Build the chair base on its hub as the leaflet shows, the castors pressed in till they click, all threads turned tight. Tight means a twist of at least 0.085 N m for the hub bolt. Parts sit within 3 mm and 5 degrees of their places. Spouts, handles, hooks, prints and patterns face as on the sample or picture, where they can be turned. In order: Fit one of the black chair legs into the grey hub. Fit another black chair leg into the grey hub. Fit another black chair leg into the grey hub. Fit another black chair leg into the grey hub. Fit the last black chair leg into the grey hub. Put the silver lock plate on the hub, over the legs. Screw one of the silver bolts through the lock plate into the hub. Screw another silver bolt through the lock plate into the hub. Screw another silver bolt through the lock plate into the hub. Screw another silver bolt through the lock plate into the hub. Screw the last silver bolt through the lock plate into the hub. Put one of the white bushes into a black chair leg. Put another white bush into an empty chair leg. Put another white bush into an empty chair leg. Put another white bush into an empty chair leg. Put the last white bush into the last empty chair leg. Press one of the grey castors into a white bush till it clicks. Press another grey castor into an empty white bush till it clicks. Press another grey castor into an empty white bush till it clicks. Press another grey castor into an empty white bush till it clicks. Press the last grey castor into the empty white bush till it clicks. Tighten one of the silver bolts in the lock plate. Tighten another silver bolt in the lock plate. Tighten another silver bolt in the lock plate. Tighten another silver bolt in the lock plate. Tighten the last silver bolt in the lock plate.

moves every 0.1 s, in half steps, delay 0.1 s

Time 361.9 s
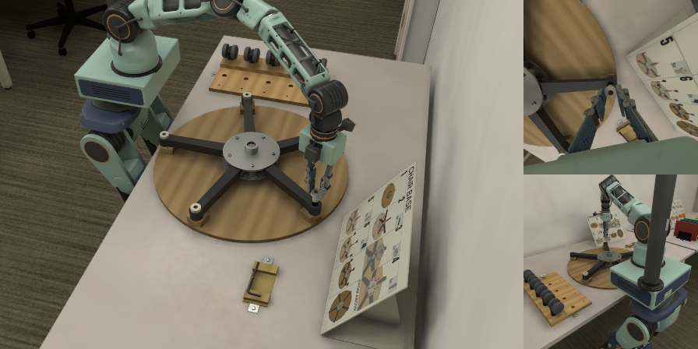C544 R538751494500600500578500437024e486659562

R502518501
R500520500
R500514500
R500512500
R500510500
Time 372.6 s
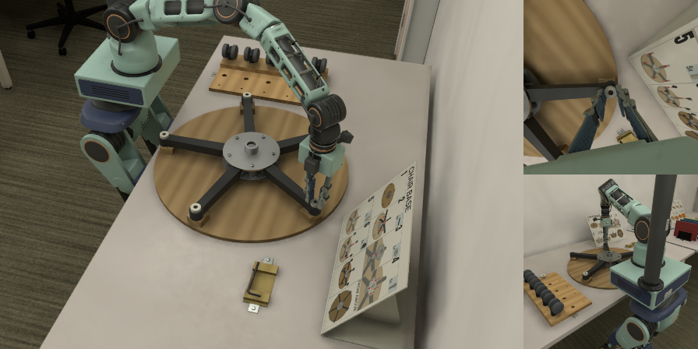C544 R538761495500600500578500437026e488663561

hold
R500492500500500500505
R499480502
R502470520
R505470548
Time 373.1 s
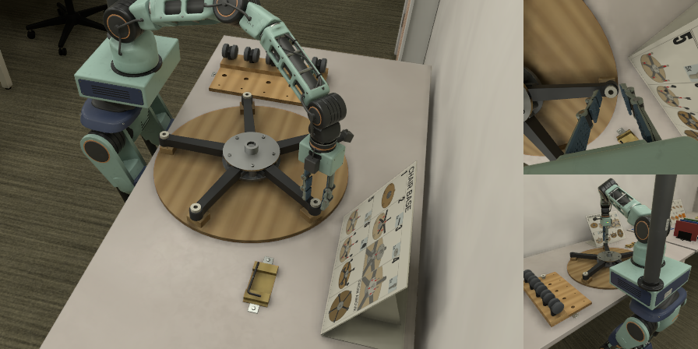C544 R538760495500600500578500437044e487662561

R508476578
R509484600
R508490611
R509496614
R511498615
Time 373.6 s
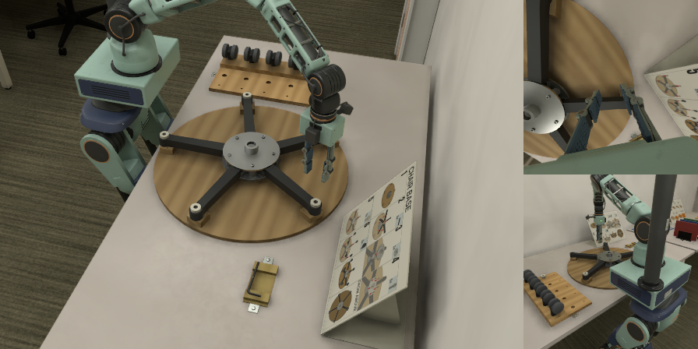C544 R540754517501600500578499437044e488649578

R511500615e497474581
R510500617e495478577
R510500617
R511500615
R511500615
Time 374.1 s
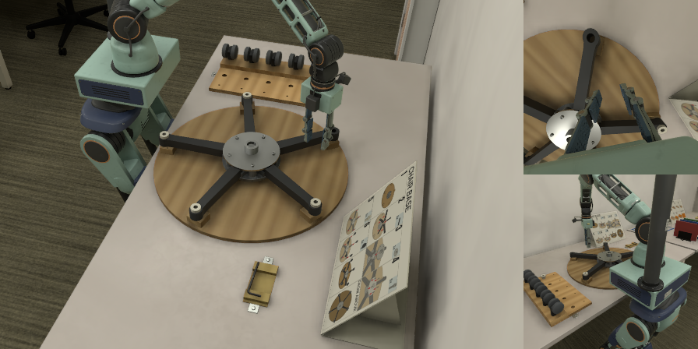C544 R543754549501600500578499437044e485640600

R511500615
R511500615
R509500614
R509500614
R509500614
